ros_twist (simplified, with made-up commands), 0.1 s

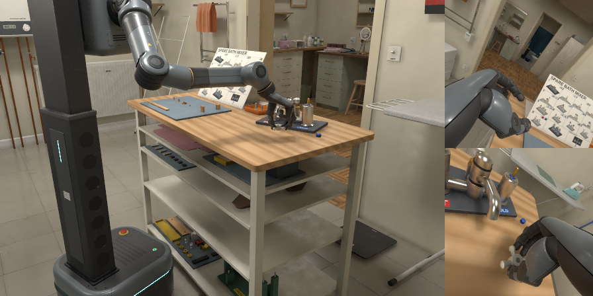R 345 -647 906, -2 0 -100, 76 -65 -1, 29, tips 16 23 123, 26 69 125, 6 67 125, -13 41 58. L 587 358 1109, 19 -91 -38, -98 -21 0, 19, tips 17 -22 124, 26 -71 125, 6 -44 75, -13 -40 67. Base. Camera -808 -1314 1288, 73 60 -34, 63 -78 -1

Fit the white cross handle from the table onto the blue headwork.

right_twist: {linear: {x: 0.201, y: -0.021, z: 0.116}, angular: {x: 0.00, y: 0.00, z: 0.00}}
right_gripper: {position: 0.014}
right_thumb: {thumb_x: 0.000, thumb_y: 0.000, thumb_z: 0.000}
right_index: {index_x: 0.000, index_y: 0.000, index_z: 0.000}
right_middle: {middle_x: 0.000, middle_y: 0.000, middle_z: 0.000}
right_ring: {ring_x: -0.001, ring_y: 0.008, ring_z: -0.015}
left_twist: {linear: {x: -0.007, y: 0.003, z: 0.002}, angular: {x: 0.00, y: 0.00, z: 0.00}}
left_gripper: {position: 0.019}
left_thumb: {thumb_x: 0.000, thumb_y: 0.000, thumb_z: 0.000}
left_index: {index_x: 0.000, index_y: 0.000, index_z: 0.000}
left_middle: {middle_x: 0.000, middle_y: 0.000, middle_z: 0.000}
left_ring: {ring_x: 0.000, ring_y: 0.000, ring_z: 0.000}
cmd_vel: {linear: {x: 0.000, y: 0.000}, angular: {z: 0.00}}
